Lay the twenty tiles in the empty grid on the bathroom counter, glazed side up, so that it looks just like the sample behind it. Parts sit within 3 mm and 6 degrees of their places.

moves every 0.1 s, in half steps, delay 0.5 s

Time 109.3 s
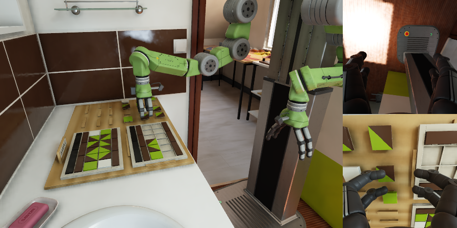C524 R469605479500600499526500403049t518468630i518533631m482532631r482468631e540554505 L609615424500600500458500591126t518574647i518426647m482426647r482574647e678548459

hold
hold
hold
hold
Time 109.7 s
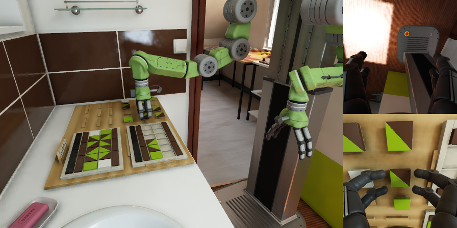C524 R467609482500600500526500403049t518468630i518533631m482532631r482468631e540555506 L609615424500600500458500591126t518574647i518426647m482426647r482574647e678548459

hold
R502506501t500505501i500494500m500495500r500505500
R502512501t500511501i500488500m500489500r500511500
Rt500501500i500497499m500498499r500502499
Rt500504498i500493497m500494497r500507497
Rm500496498
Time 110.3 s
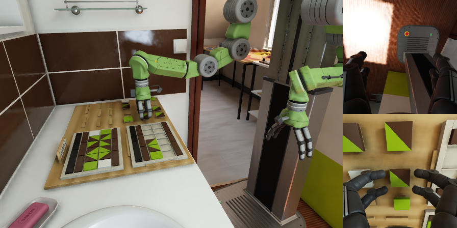C524 R467609482500600500526500403049t518468630i518533631m482532631r482468631e540555506 L609615424500600500458500591126t518574647i518426647m482426647r482574647e678548459

Rt500504498i500494498m500494498r500506498
Rt500503499i500496499m500496499
Ri500495499m500495499r500505499
Rt500504499i500494498m500494498r500506498
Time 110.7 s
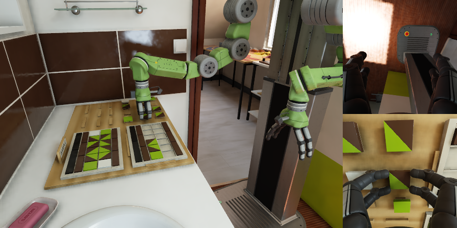C524 R467610482500600500526500403037t518473631i518526630m482526630r482474630e540556506 L609615424500600500458500591126t518574647i518426647m482426647r482574647e678548459

R502498501
R502488501
R501476496
R507466477
R515466452497502501500
R520472422
R525482400497500501500
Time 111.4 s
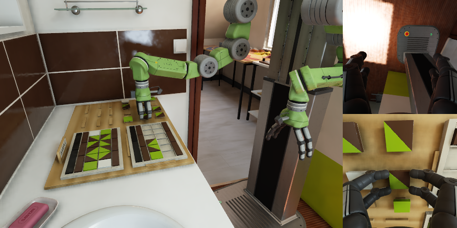C524 R468610482500600500526500403034t518475630i518524630m482524630r482475630e540556506 L609615424500600500458500591126t518574647i518426647m482426647r482574647e678548459

R527490390495500502500
R528496388495500502500
R528504388495500502500
R528510393495500502500
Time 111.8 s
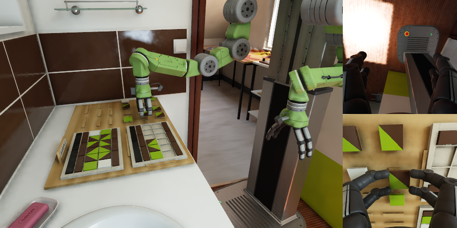C524 R469604476499600499525499403034t518475630i518524630m482524630r482475630e540554503 L609615424500600500458500591126t518574647i518426647m482426647r482574647e678548459

R523520415495500502500
R517526440
R508520469
hold
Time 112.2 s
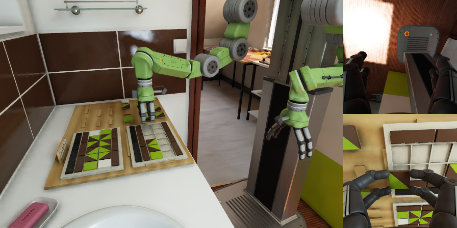C524 R474602452498600497525498403034t518475630i518524630m482524630r482475630e540553493 L609615424500600500458500591126t518574647i518426647m482426647r482574647e678548459

R501500503497500501500
R500498504
hold
hold
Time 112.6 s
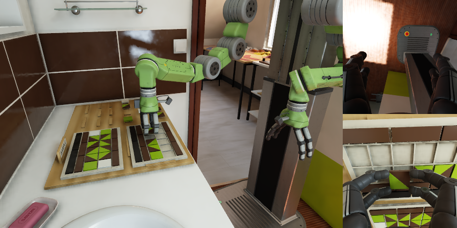C524 R478607436497600495525496403034t518475630i518524630m482524630r482475630e539554487 L609615424500600500458500591126t518574647i518426647m482426647r482574647e678548459

hold
R501504503
R501510503500498500500
R503512503
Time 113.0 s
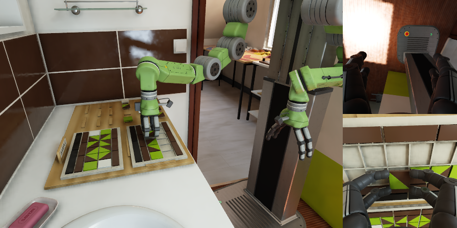C524 R478607435496600494525495403034t518475630i518524630m482524630r482475630e540554487 L609615424500600500458500591126t518574647i518426647m482426647r482574647e678548459

R503510503501500498500
R501506503506500496500
R500502500511500494500
R501498498510500496500
hold
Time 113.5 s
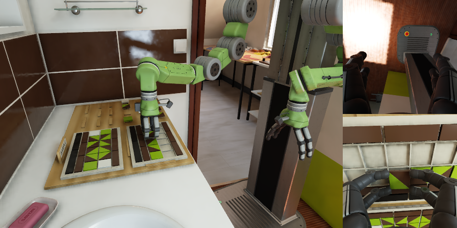C524 R478608435496600494526495403034t518475630i518524630m482524630r482475630e540554488 L609615424500600500458500591126t518574647i518426647m482426647r482574647e678548459

hold
hold
Rt500503499i500495498m500495498r500505498
Rt500501500i500498500m500498500r500502500
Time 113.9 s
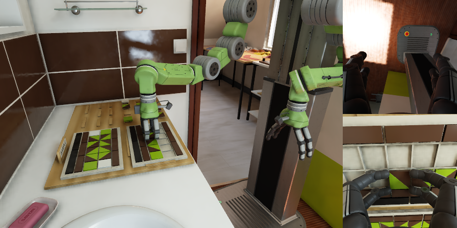C524 R478610436500600499526499403034t518475630i518524630m482525630r482475630e537552485 L609615424500600500458500591126t518574647i518426647m482426647r482574647e678548459

Rt500499500i500501500m500501500r500499500
Rt500498500i500502500m500502500r500498500
Rt500497500i500503500m500503500r500497500
Rt500494500i500506500m500506500r500494501
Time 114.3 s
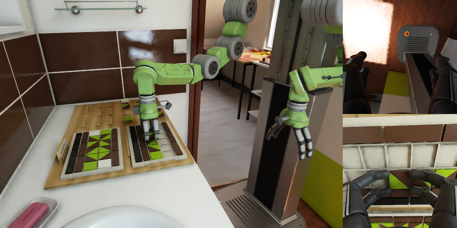C524 R478610436500600500526500403034t518475630i518524630m482525630r482475630e537552485 L609615424500600500458500591126t518574647i518426647m482426647r482574647e678548459

R501490503i500506500
R500480506500498500500m500504500
R488470523500488500500i500502501m500502501r500498500
R477468547500474500500
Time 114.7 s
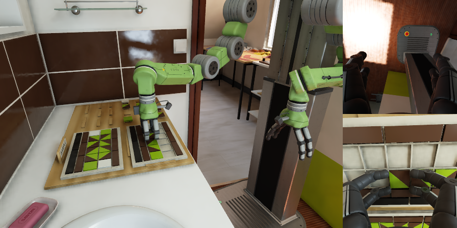C524 R478610436500600500526500403037t518473630i518526630m482526630r482474630e537552485 L609615424500600500458500591126t518574647i518426647m482426647r482574647e678548459

R462472578500458500500e490482535 Le500500500
R454480600500444500500m500501500
R447488610500438500500
R446496612501438498500
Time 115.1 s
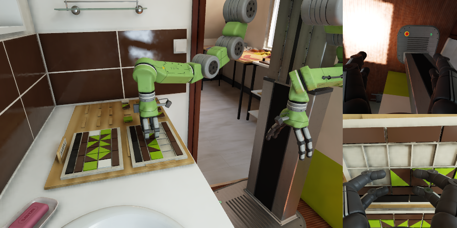C524 R478607436500600500527500404047t518468630i518531630m482531630r482469631e537551485 L609615424500600500458500591126t518574647i518426647m482426647r482574647e678548459

R445498610500438500500
R447500610500438500500
R447500610502438501500
R447498610501438503500
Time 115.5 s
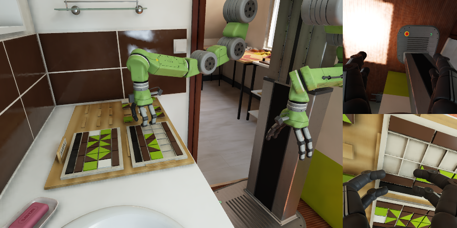C524 R470602453500600500557500418048t518468630i518532631m482532631r482468631e536549492 L609615424500600500458500591126t518574647i518426647m482426647r482574647e678548459

R448498608501438503500
R448500608502438501500
R445504610500438500500
R449512607499440502500
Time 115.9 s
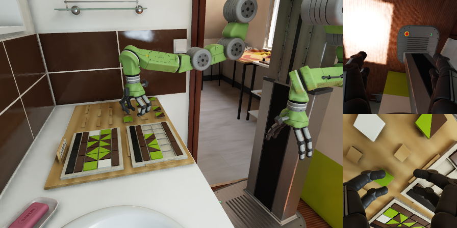C524 R458602477501600500587499450048t518468630i518532631m482532631r482468631e531546501 L609615424500600500458500591126t518574647i518426647m482426647r482574647e678548459

R459526585501452503500
R473534558501466503500
R489524528501482503500
R499508508
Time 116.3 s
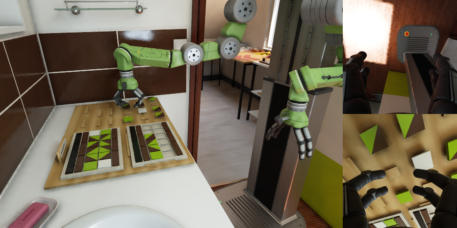C524 R446603503501600500600499499048t518468630i518532631m482532631r482468631e522541512 L609615424500600500458500591126t518574647i518426647m482426647r482574647e678548459

hold
hold
hold
hold
